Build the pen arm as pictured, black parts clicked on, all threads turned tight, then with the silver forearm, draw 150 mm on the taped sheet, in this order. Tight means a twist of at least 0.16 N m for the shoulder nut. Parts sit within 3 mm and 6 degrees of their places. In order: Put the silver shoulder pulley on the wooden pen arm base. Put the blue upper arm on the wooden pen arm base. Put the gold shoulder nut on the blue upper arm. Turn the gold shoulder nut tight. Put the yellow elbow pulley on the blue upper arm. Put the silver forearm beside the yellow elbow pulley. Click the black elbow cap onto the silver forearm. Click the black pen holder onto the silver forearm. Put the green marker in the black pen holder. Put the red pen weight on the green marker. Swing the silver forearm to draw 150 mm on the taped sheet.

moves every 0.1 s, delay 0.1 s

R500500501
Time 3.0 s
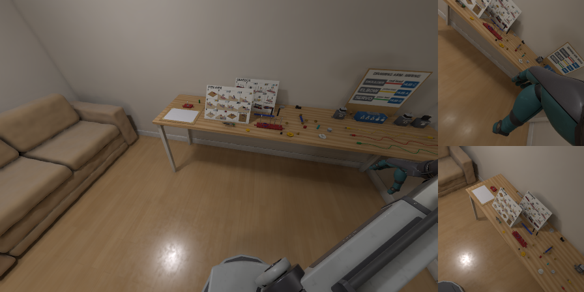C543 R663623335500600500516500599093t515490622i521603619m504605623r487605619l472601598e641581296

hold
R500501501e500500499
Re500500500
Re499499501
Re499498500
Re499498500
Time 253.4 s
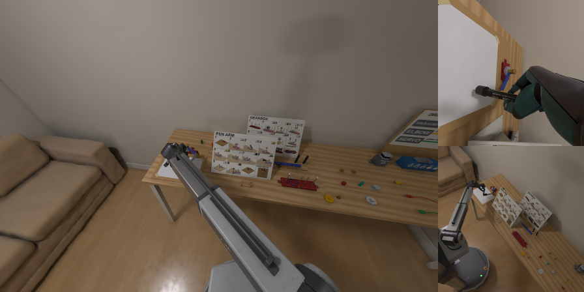C543 R448675416556579526448509585000t515536622i516562622m507533570r492529564l483531557e453629362

R497501494510500494500
R498501494510501495500
R497501494510501495500
R497501495510500494500
R498502495510500494500
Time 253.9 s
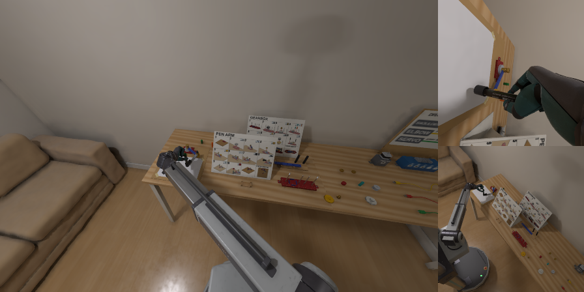C543 R442683413563567539449498586000t515536622i516562622m507533570r492529564l483531557e444644352

R498502495510500495500
R498503495510500495500t502509497
R498503495509500494500
R497503495509501494500
R498503495510501495500
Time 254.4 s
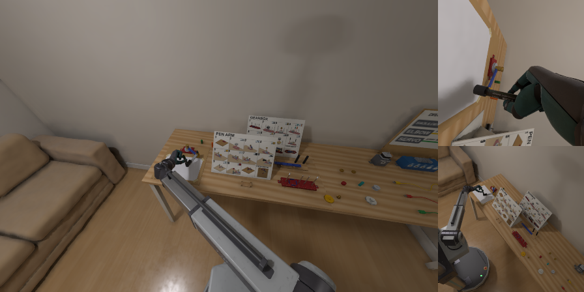C543 R441684410569553550448489585000t515536622i516562622m507533570r492529564l483531557e440653346

R498503495510500495500
R498503495509500494500
R499503496507500495500
R500502499504500498500
R501503500500500500500
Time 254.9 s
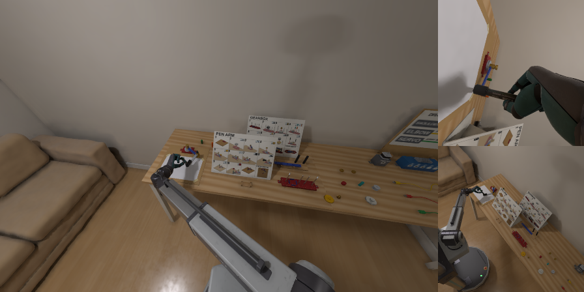C543 R440685408573538556447480582000t515536622i516562622m507533570r492529564l483531557e438661342

R501503501498500501500
R502501503495500503500
R503500505492500505500
R501500500502500499500
hold
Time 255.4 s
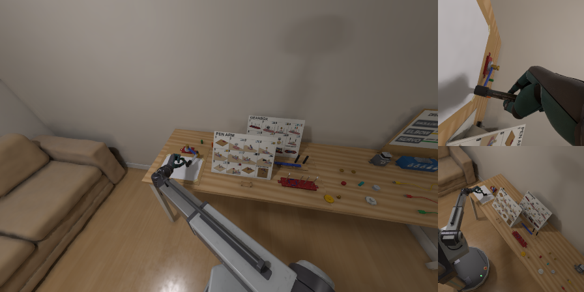C543 R440685409572545554448483584000t515536622i516562622m507533570r492529564l483531557e439659343

hold
hold
hold
hold
R501496501
R501491502498500501500
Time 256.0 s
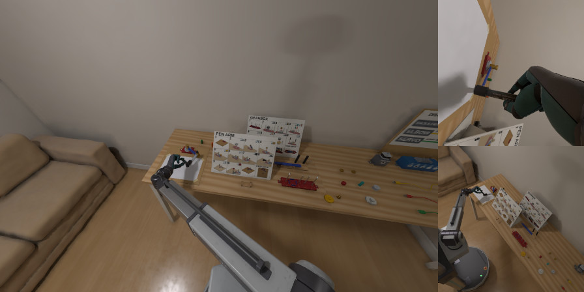C543 R443677409573539556447480583000t515536622i516562622m507533570r492529564l483531557e441652343

R502488503494500503500
R504487505490500506500
R505487507487500508500
R506487508485499509500
R506487508485499509500
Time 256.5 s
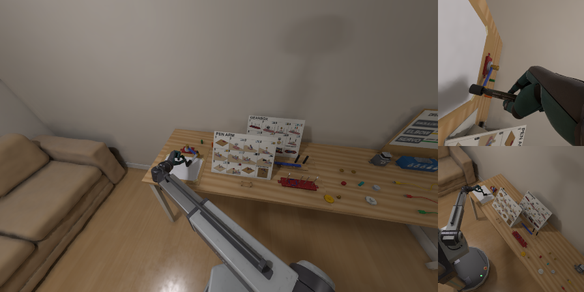C543 R441680410569553549449489585000t515536622i516562622m507533570r492529564l483531557e442646347

R507488510485499508500
R507491511485500508500
R508494513485500509500
R508496514485500509500
R508496514485499509500
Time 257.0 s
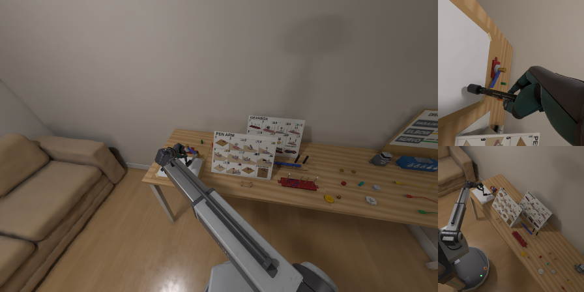C543 R444676414559574532448504585000t515536622i516562622m507533570r492529564l483531557e448632359

R507497512487499507500
R506497509491500506500
R504498505495500503500
R502499502498500502500
hold
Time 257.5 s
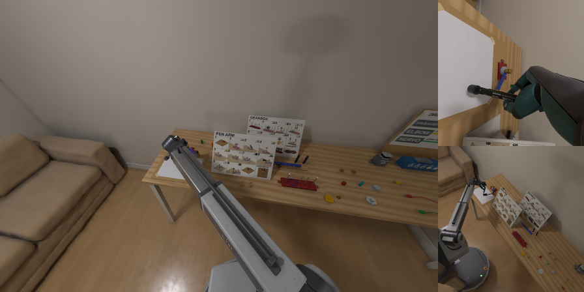C543 R449668419552584519447514583000t515536622i516562622m507533570r492529564l483531557e456618369

hold
hold
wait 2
R501505498500500499500
R501510497501500498500
R500512496
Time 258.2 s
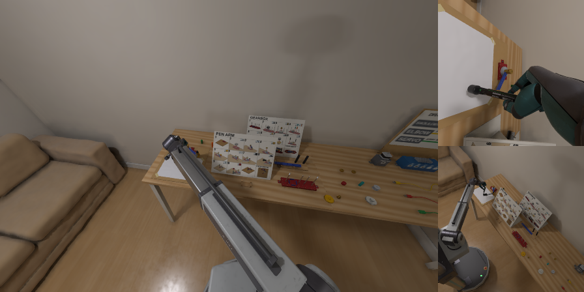C543 R449669418552583519447514584000t515536622i516562622m507533570r492529564l483531557e456620368

R499511497
R500506498
hold
hold
hold
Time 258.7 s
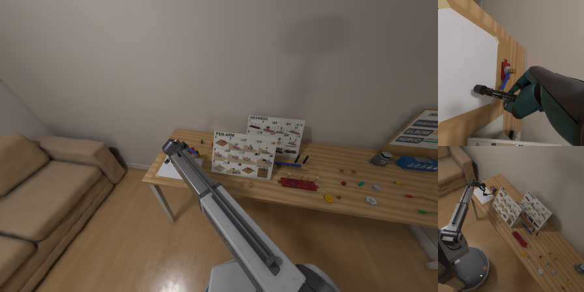C543 R445681416552583520447514584000t515536622i516562622m507533570r492529564l483531557e452631366

R500501500
R500503499
R499504498
R500505499
R500504500501501500500
R501503500502501499500
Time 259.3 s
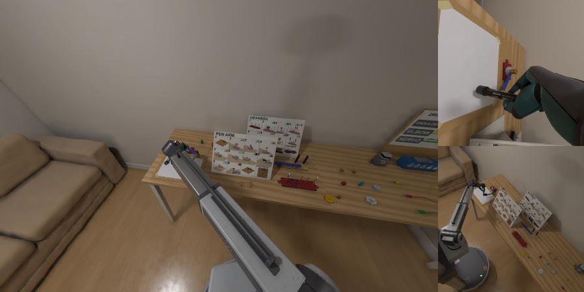C543 R448675416553583520447513584000t515536622i516562622m507533570r492529564l483531557e455625366

R500502499505500497500
R500501498508500495500
R499501496510500495500
R498501495510500495500
R497501494510500494500
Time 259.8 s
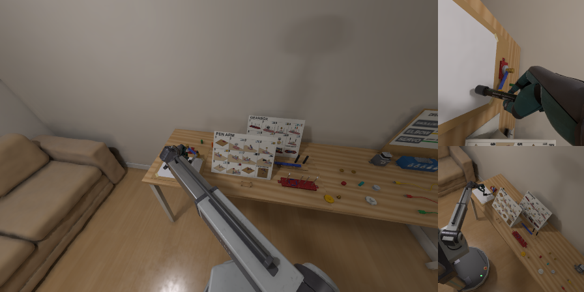C543 R444683414558575531448506585000t515536622i516562622m507533570r492529564l483531557e448638359

R497501494510501494500
R497501494510500495500
R498501495510500495500
R498502495510500494500
R498502495510501494500t500508498i501491498
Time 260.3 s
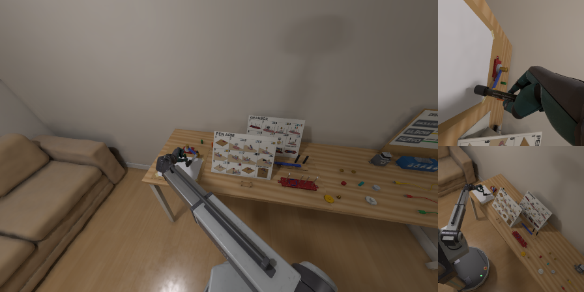C543 R442683412565562543449495586000t515536622i516562622m507533570r492529564l483531557e444646350

R498503495510501494500
R498503495510500495500
R497503494510500495500
R498503495509500494500
R498503495509500494500t501509497
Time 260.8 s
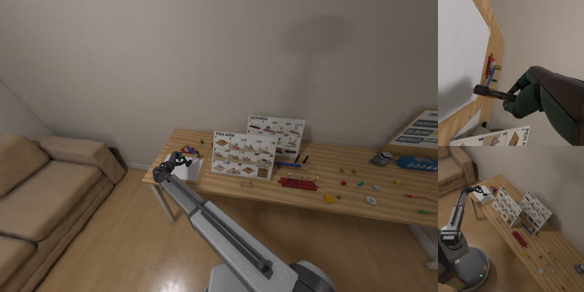C543 R441684409571547552448485584000t515535622i516562622m507533570r492529564l483531557e440655344

R498503495509500495500
R499503496508501496500
R500503499
R501503501499500500500
R501502502497500502500
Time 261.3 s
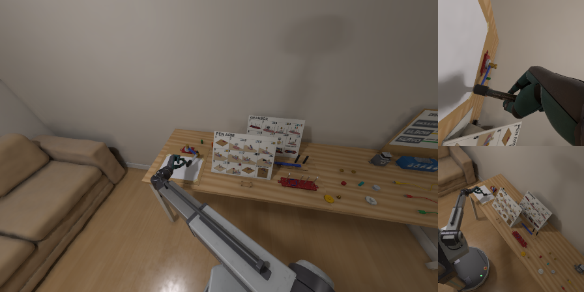C543 R440685407574538556448480583000t514535622i516562622m507533570r492529564l483531557e438661341

R502501503495500503500
R504500505491500505500
R501500501500500500500t503509497
hold
hold
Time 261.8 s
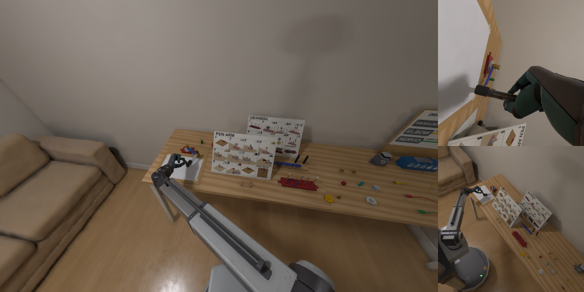C543 R443678408573541555448482583000t514535622i516562622m507533570r492529564l483531557e441652343

hold
hold
hold
R501495501
R502490502497500502500
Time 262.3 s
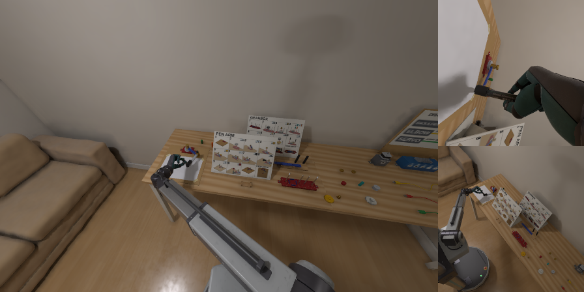C543 R443677408573541555448481583000t515535622i516562622m507533570r492529564l483531557e441651343

R504486504492500505500
R505484507487500507500
R506484508484499509500
R506484509483499510500
R507487511483499510500
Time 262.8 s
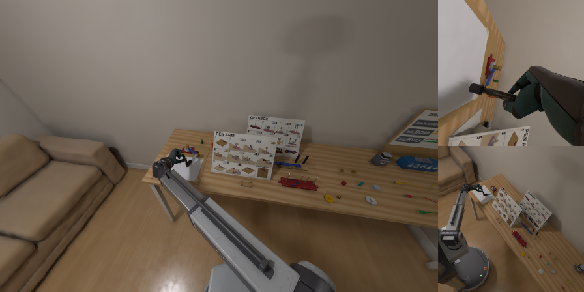C543 R442678410567561544449494586000t516535622i516562622m507533570r492529564l483531557e443642349

R508491514483500510500
R509493516483500510500
R509495515483499510500
R508496513485499509500
R507497511488500507500
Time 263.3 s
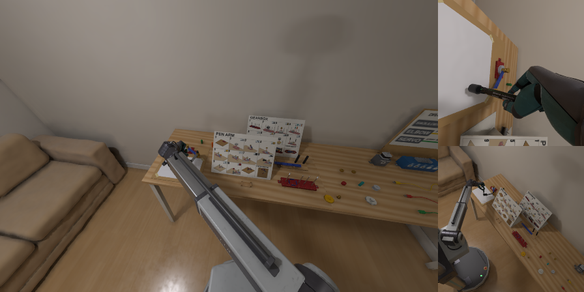C543 R445676416554581523448511585000t516535622i516562622m507533570r492529564l483531557e451628364

R505498507493500504500
hold
hold
hold
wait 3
R501505502500500499500
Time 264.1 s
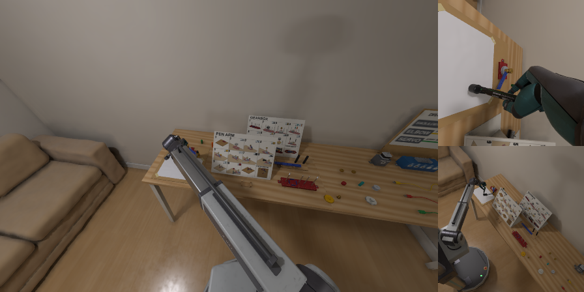C543 R449668418552584518447514584000t516535622i516562622m507533570r492529564l483531557e456618369

R502510503
R501513501500499499500
R500512498
R499507498500500500500
hold
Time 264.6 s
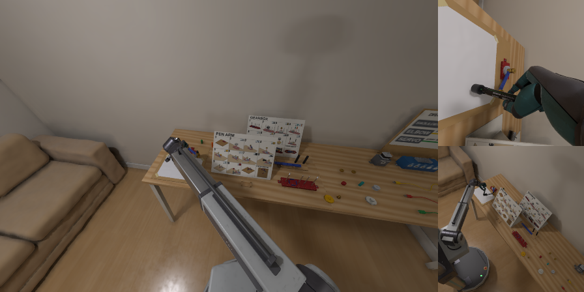C543 R449673418553583519447515583000t516535622i516562622m507533570r492529564l483531557e456623369

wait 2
R501500500
R500502498
R500504498
R500505499
R500505500501500500500
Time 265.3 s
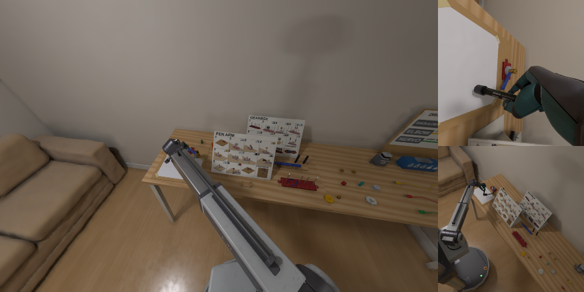C543 R449674418553583518447515584000t516535622i516562622m507533570r492529564l483531557e455624368

R500504500502500499500
R500502499505500497500
R500501498508500495500t500509497
R499500496510500495500
R498500495510500495500
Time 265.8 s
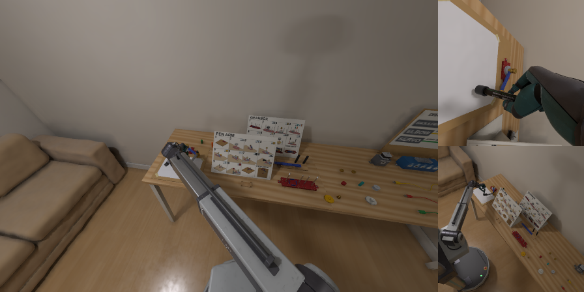C543 R448675417557578525448510585000t515535622i516562622m507533570r492529564l483531557e453628363

R497501494510500494500
R497502495510501494500
R498501495510501494500
R498501495510500494500
R498502494510500494500
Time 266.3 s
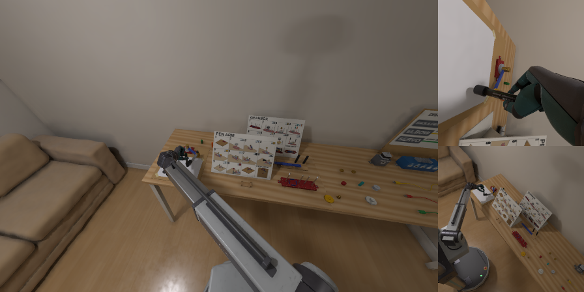C543 R443683414564566538449500586000t515535622i516562622m507533570r492529564l483531557e445644354

R497502495510500495500
R497502495509500495500
R498503495509500495500
R498503495510501494500
R498503495510501494500
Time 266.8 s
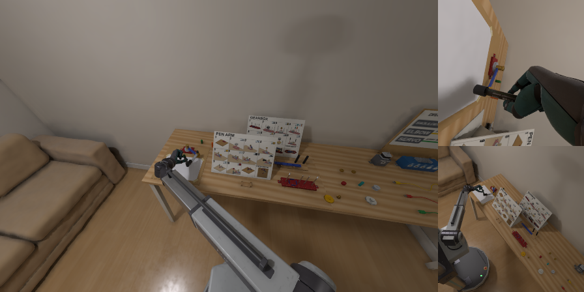C543 R442684411570553549448490585000t515535622i516562622m507533570r492529564l483531557e441653347

R498503495509500494500
R498503495509500495500
R499503496508500496500
R500502499
R501503501
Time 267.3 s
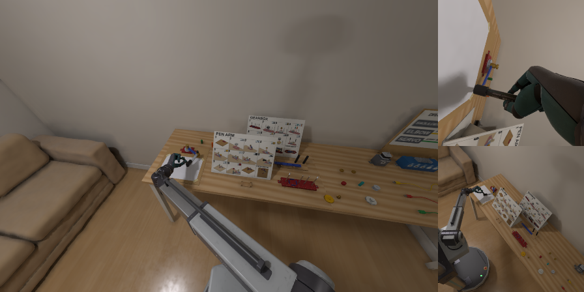C543 R441685409574538555447481583000t514535622i516562622m507533570r492529564l483531557e438661343

R501503502498500501500
R502501502495500502500
R503500504492500505500t502509497
R504499506490500506500
R504499506488500507500
